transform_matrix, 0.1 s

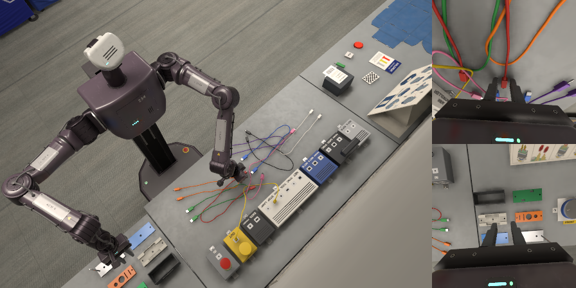R 516 -412 212, 24 0 -97, 0 -100 0, 30. L 521 220 16, 6 40 -91, -99 13 0, 26. Base. Camera 947 -147 1438, -40 24 -88, 66 74 -10
right matrix: 0.970 0.004 0.244 0.516 0.004 -1.000 0.002 -0.412 0.244 -0.001 -0.970 0.212; gripper: 0.030
left matrix: -0.114 -0.992 0.055 0.521 -0.907 0.127 0.402 0.220 -0.406 -0.004 -0.914 0.016; gripper: 0.026
base: 0.000 0.000 0.000

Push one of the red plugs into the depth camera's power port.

right matrix: 0.970 0.004 0.244 0.516 0.004 -1.000 0.001 -0.412 0.244 0.000 -0.970 0.212
left matrix: -0.114 -0.992 0.056 0.521 -0.907 0.127 0.402 0.220 -0.406 -0.005 -0.914 0.016; gripper: 0.000
